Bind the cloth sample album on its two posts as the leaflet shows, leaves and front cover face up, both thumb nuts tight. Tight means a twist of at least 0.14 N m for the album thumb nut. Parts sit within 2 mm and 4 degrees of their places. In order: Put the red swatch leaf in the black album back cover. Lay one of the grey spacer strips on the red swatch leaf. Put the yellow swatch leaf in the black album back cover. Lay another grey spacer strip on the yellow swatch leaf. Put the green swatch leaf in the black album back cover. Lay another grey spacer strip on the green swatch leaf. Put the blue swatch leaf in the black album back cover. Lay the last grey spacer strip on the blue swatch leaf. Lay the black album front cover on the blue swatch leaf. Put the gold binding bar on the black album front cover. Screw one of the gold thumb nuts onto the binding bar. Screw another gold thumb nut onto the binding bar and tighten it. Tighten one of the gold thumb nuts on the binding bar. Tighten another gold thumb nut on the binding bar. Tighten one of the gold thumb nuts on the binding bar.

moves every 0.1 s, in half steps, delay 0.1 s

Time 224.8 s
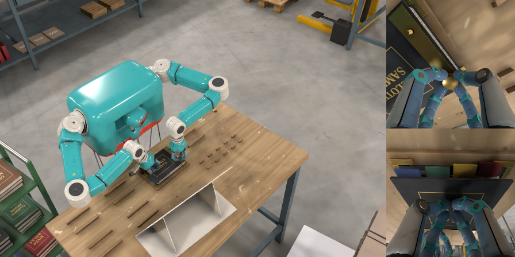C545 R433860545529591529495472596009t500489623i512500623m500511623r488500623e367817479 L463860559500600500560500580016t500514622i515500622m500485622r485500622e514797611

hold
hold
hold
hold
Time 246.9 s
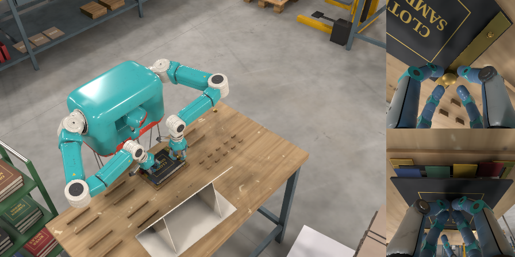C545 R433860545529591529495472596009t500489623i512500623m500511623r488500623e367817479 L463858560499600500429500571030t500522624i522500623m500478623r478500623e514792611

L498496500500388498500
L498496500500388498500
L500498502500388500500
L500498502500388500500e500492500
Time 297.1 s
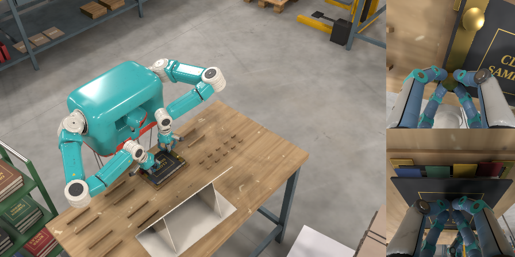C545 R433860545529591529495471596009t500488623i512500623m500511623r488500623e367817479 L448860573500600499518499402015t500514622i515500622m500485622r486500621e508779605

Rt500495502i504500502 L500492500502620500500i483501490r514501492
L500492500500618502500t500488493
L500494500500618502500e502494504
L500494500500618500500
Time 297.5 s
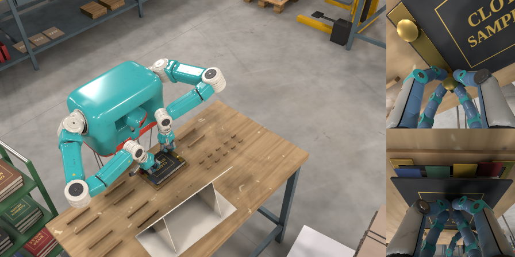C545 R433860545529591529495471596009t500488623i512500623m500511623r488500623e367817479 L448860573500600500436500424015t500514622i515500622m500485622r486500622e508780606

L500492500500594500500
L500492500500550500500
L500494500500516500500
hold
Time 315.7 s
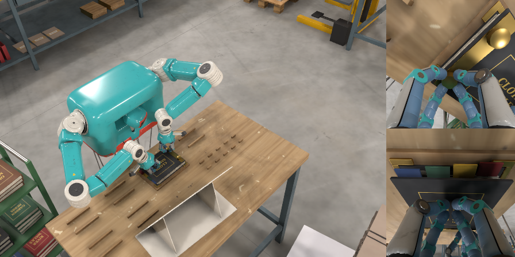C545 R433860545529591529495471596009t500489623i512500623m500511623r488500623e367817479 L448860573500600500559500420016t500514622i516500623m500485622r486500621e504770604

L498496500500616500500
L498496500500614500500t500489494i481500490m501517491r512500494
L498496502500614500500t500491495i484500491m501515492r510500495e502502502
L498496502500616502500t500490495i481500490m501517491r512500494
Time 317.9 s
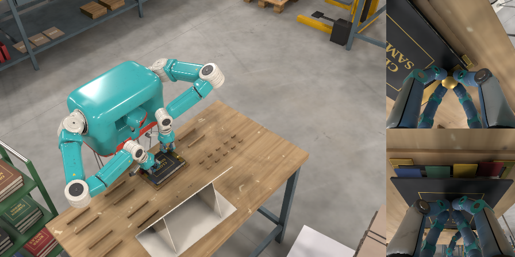C545 R433860545529591529495471596009t500489623i512500623m500511623r488500623e367817479 L449860574500600499432500573016t500514622i516500622m500484622r486500622e506773605

L502496502502612500500t500490495i482500490m502517491r512500494e502502502
L502496502502612500500t500489494i480500489m502519489r514500492
L502498502500610500500t500487493i478500487m502521488r516500491
L502498500500610500500t500486492i477500486m502522486r518500489e502500502
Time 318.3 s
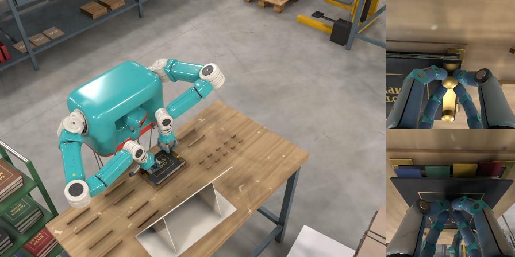C545 R433860545529591529495471596009t500489623i512500623m500511623r488500623e367817479 L449860574500600500507500600016t500514622i516500622m500485622r486500622e506773605

L502496500500612500500m502522486
L502496500502612500500m502522487r517500490
L502496500502588500500m502522487e500500500
L502496500500546500500m502522487
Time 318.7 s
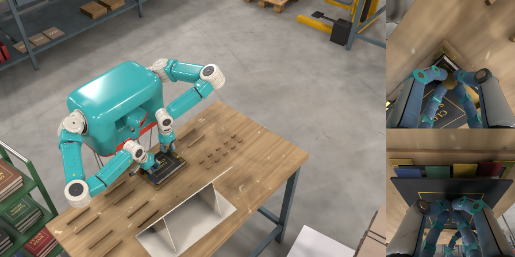C545 R433860545529591529495471596009t500489623i512500623m500511623r488500623e367817479 L449860573500600500576500565016t500514622i516500622m500484622r486500621e507775605

L500496500500516500500t500488493m502523486
Lm502524485
Li478499487m502524485r517499490
Li478499487m502524485r517499490
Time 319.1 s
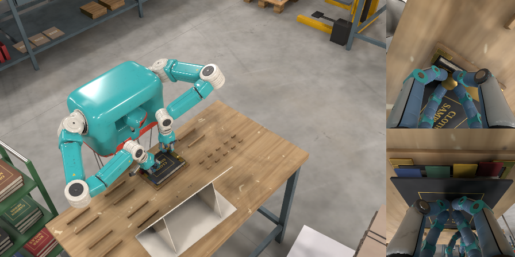C545 R433860545529591529495471596009t500489623i512500623m500511623r488500623e367817479 L449860573500600500583500555016t500513621i515500622m500484623r486500621e506774605

Li478499487m502524485r517499490
Lt500494497i488500495m501513494r509500496
L500496500t500499500i499500500m500501500r501500500
Ri505500502 Lt500502500i501500500m500499500r499500500
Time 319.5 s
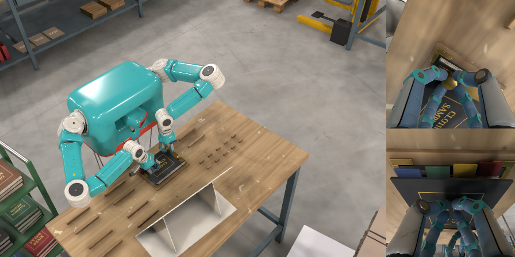C545 R433860545529591529495471596009t500489623i512500623m500511623r488500623e367817479 L449860573500600500583500555016t500514622i516500622m500483623r486500622e506774605

Lt500503500i502500500m500498500r497500500
Lt500503499i503500499m500497499r497500499
Rt500494502 Lr497500500
Lr498500500
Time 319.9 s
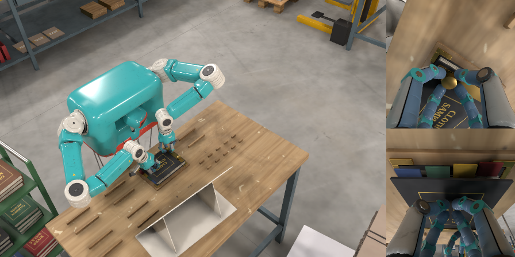C545 R433860545529591529495471596009t500489623i512500623m500511623r488500623e367817479 L449860573500600500584500555023t500517621i519500622m500481623r483500621e506774605

Lt500502501i501500501m500498500r498500501
Rt500495502 L500492500t500503501i502500501r497500501
L498484498t500504501i502500501
L498482498498478500500
L498488500498436500500t500502501r498500501
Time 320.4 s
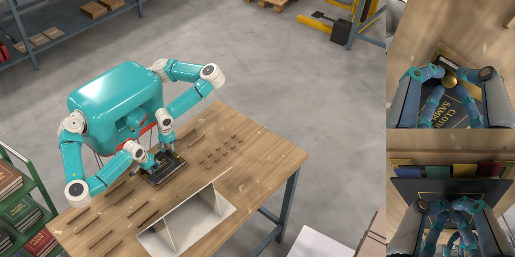C545 R433860545529591529495471596010t500488623i512500623m500511623r488500623e367818479 L449859573500600500584500555028t500520622i521500623m500478623r480500622e506773606

Rt500495503 L498496500500404500500e496490498
L498498500500392500500
L498496500500388498500i501500500
L500496502500388500500
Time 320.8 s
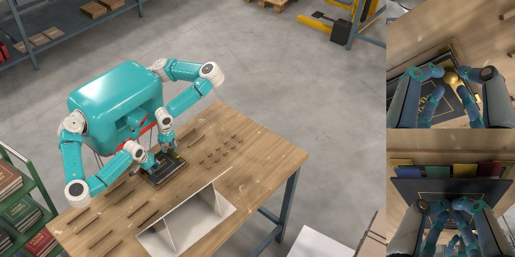C545 R433860545529591529495471596009t500489623i512500623m500511623r488500623e367817479 L449858573500600499537501593030t500522623i521500623m500478623r478500623e506772606

L500498500500388500500e498492500
L500498500500388500500
L500496500500388498500
L500496500500388500500
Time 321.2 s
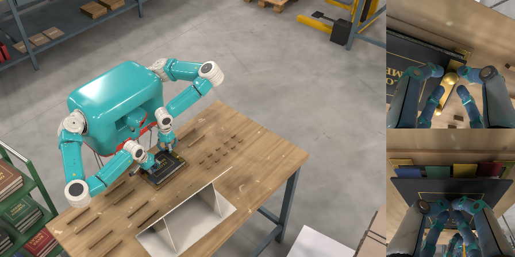C545 R433860545529591529495471596009t500489623i512500623m500511623r488500623e367817479 L449858573500600500457500590030t500522623i522500623m500478623r478500623e505770605

L500498500498390500500e496490500
L500498500498390500500
L498496502500388500500
L500496502500388500500
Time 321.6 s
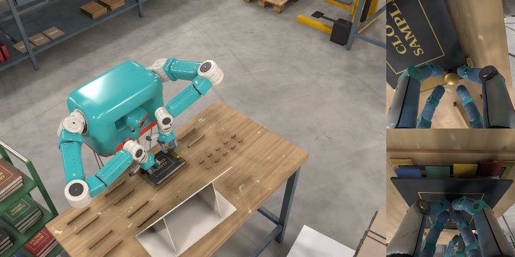C545 R433860545529591529495471596009t500489623i512500623m500511623r488500623e367817479 L449858573500600499405500530030t500522623i522500623m500478623r478500623e504769605

L500496500500388498500e492486497
L500498500500388500500
L498498500500388500500
L500496502500388500500
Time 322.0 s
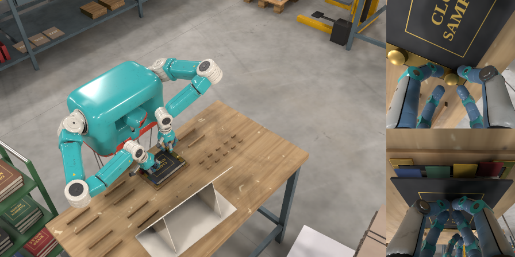C545 R433860545529591529495471596009t500489623i512500623m500511623r488500623e367817479 L449858573500600500413500450030t500522623i522500623m500478623r478500623e503767605

Rt500494502 L500500500500388498500e492488497
L500508500500388498500
L498510500500412500500t500495500i496500500m500504500r505500500
L500504500498454500500
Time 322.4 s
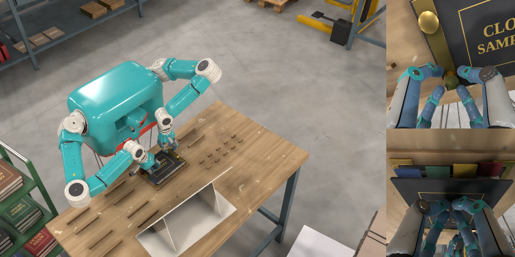C545 R433860545529591529495471596009t500489623i512500623m500511623r488500623e367818479 L449859573500600500478500402030t500522623i522500623m500478623r478500623e502766604

L500500500500484500500t500495500i496500500m500504500r505500500
Lt500496500i496500500m500504500
Lt500497500i496500500m500502500r501500499
L500498502t500497499i496500498m500505498r507500497
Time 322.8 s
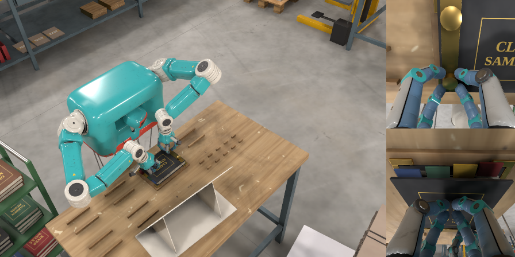C545 R433860545529591529495471596009t500489623i512500623m500511623r488500623e367818479 L449860573500600500500500400021t500516623i518500623m500482623r482500624e502766604

Lt500492495i488500493m500514493r516500492
Lt500493496i490500495m500513494r515500493
Lt500493496i490500495m500513493r516500492
Ri506500503 Lt500491495i486500493m500518491r521500489
Rt500495503 Lt500488493i483500490m500521488r524500486
L500498500500520498500t500487493i481500489m500522487r525500485
L500498500500556498500t500488493e498500496
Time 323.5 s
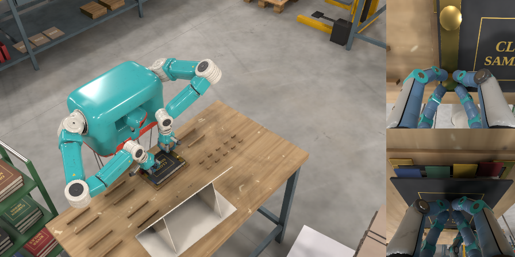C545 R433860545529591529495471596009t500489623i512500623m500511623r488500623e367818479 L449860573499600500498500400016t500513621i514500621m500483622r482500623e502766604

L500498502500584500500
L498498502500594500500t500490494r521500488
Rt500494503 L498498502500596500500i483500490m500523487e500504498
L500498502500596500500
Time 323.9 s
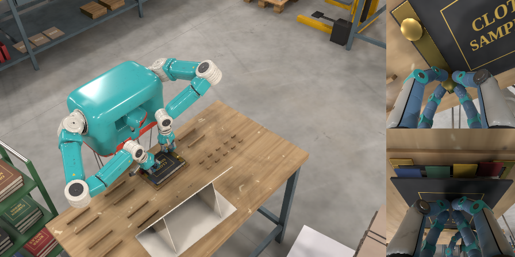C545 R433860545529591529495471596009t500489623i512500623m500511623r488500623e367817479 L448860573500600500436499423016t500512621i514500621m500483622r485500622e502768603

L500498500500576500500
L502498500500542498500
Ri506500502 Li482499490m500523486r520499489
L502496500500504500500
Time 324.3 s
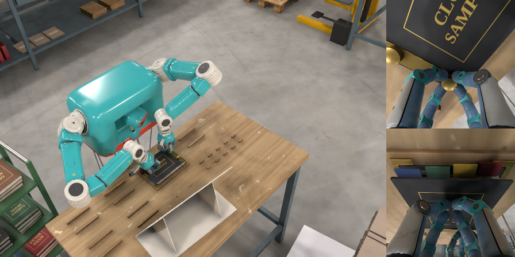C545 R433860545529591529495471596009t500489623i512500623m500511623r488500623e367817479 L448860573500600500413500450016t500512621i514500621m500482623r486500622e503768603

Rt500494502
Li482499489r519499489
Li482499489r519499489
Lt500487492i478499485m500528481r524499485
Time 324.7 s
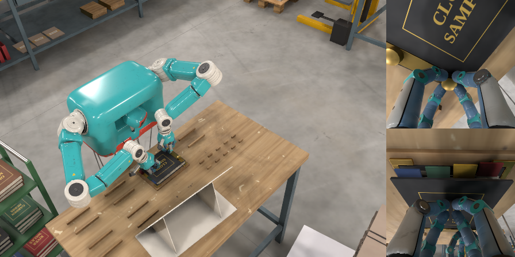C545 R433860545529591529495471596009t500489623i512500623m500511623r488500623e367817479 L448860573499600500413499451016t500512621i514500621m500482623r486500622e503769603

Lt500484489i473499481m501532476r528499480
L502496500500508498500t500483489i473499481m501533475r529499480
L502496500500544498500i473498481m501533475r529498480
Rt500494503 L502496502500572500500i473498481m501533475r529498480e500500502
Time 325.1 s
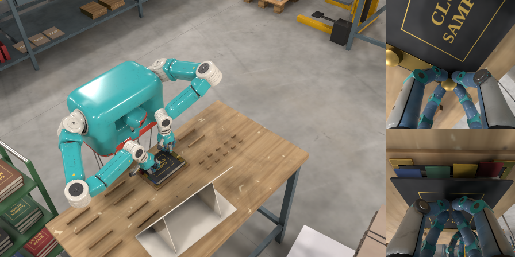C545 R433860545529591529495471596009t500489623i512500623m500511623r488500623e367817479 L448860573500600500410500456016t500512621i514500621m500482623r486500621e503769603

L502496500498556500500i472498480r527498480
L502496496498524500500i471498480m501533476r525498482
L501498494498508500500i470498479m501532475r524498483
Li469498479m502532475r524498483
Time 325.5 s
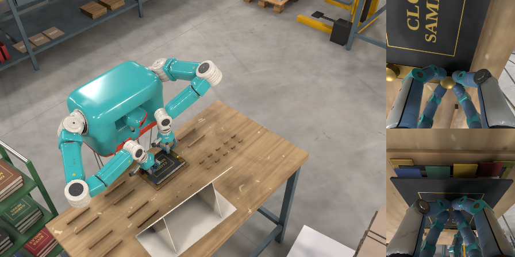C545 R433860545529591529495471596009t500489623i512500623m500511623r488500623e367817479 L448860574500600500401500486016t500513621i517500622m500483623r488500621e503768604

Li469498479m502533475r524498483
Li469498479m502533475r524498483
Ri505500503 Lt501485491i474498484m502528481r520498487
Lt500494497i489499495m501512494r508499496
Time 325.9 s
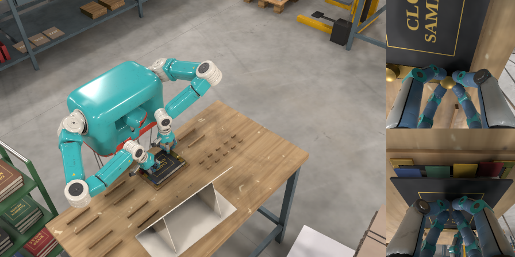C545 R433860545529591529495471596009t500489623i512500623m500511623r488500623e367817479 L448860574500600500401500486016t500513621i517500622m500483623r488500621e503769604

Lt500501500i501500500m500499500r499500500
Lt500502500i502500500m500498500r498500500
Lt500503500i503500500m500497500r498500499
hold
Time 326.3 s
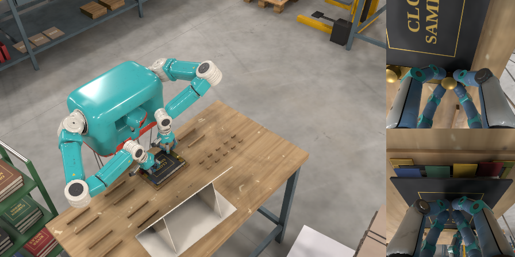C545 R433860545529591529495471596010t500488623i512500623m500511623r488500623e367817479 L448860574500600500401500487020t500515622i518500622m500481623r485500622e503769604

Ri505500502
Li502500501
hold
L502494500i503500501r502500500
L502492500
L502494500i501500500m500501500r503500499
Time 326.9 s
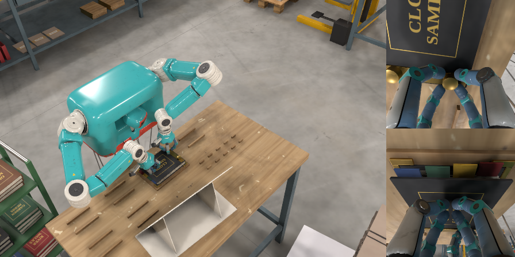C545 R433860545529591529495471596010t500488623i512500623m500511623r488500623e367817479 L448860573500600499401500487023t500516622i520500622m500479623r483500621e503769604

Rt500495502 Li498500500
Lt500502501i499500501m500503500r499500501
Lt500503501i497500501m500504500r498500501
Li497500501m500504500r498500501
Li496500500m500505500
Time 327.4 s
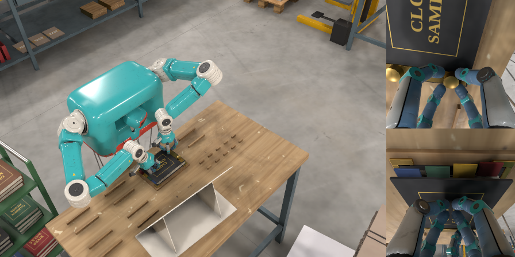C545 R433860545529591529495471596010t500488623i512500623m500511623r488500623e367817479 L449860573500600499401500487023t500519623i520500623m500482623r482500623e503768604

Li495500500
Lt500493497i489500494m500511494r511500495
Lt500484492i478500486m500522485r523500487
L498498500t500478487i470500477m500531476r532500478
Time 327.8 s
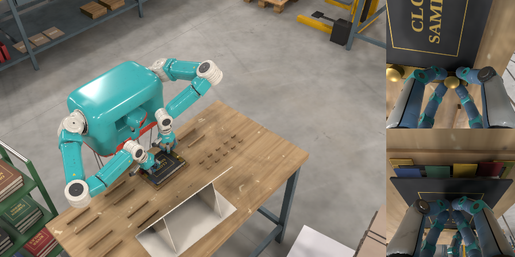C545 R433860545529591529495471596010t500488623i512500623m500511623r488500623e367817479 L449860573500600499401500487020t500518622i515500623m500485623r482500622e503768604

L498498500i472500479m500529478
Ri505500502 Li473500480m500528479r530500479
hold
Lm500527480
Li474500481
L498496500500504500500
L498496500500530500500
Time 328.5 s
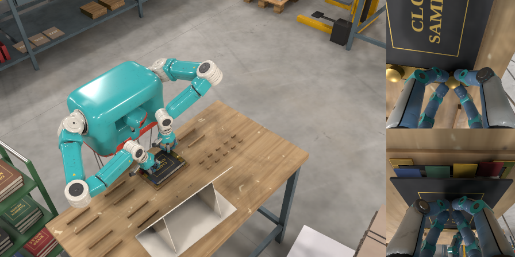C545 R433860545529591529495471596009t500488623i512500623m500511623r488500623e367817479 L449860573500600500401500487015t500516621i513500621m500487621r484500622e503769604

L496498500500556500500
L498498500500548500500
L498498500500524500500
hold
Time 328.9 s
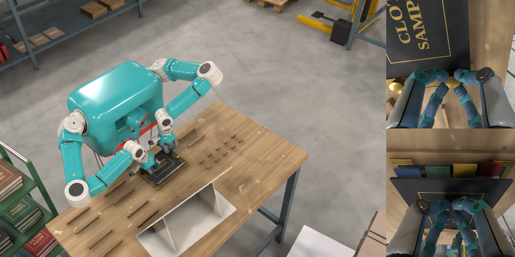C545 R433860545529591529495471596009t500488623i512500623m500511623r488500623e367817479 L449860573500600500401500516015t500516621i513500621m500487621r484500622e504769604

L498498502500504500500
hold
hold
Lt500488494i485500491m500516491r519500490
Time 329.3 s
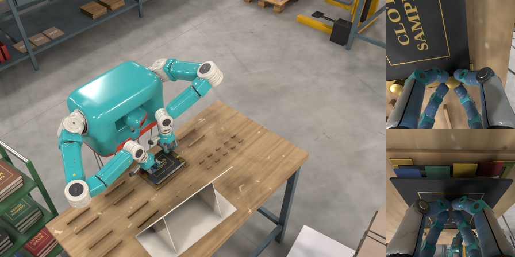C545 R433860545529591529495471596009t500489623i512500623m500511623r488500623e367817479 L449860573500600499402500518015t500516621i512500621m500487621r484500622e504770604

Lt500499499i498500499m500502499r502500499
L498498502500480500500t500501500i501500500m500499500r499500500e496494498
L498498502500436500500t500501500i501500500
Rt500495503 L498498504500422500500
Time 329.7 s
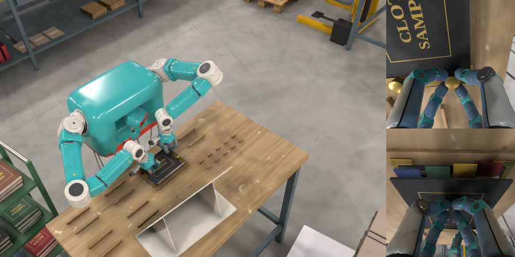C545 R433860545529591529495471596009t500489623i512500623m500511623r488500623e367817479 L449860573500600499400500506019t500518622i515500621m500485622r482500622e504769604

L498498502500452500500
L498498502500482500500t500498502i503500502m500498501r498500501
hold
Lt500497501
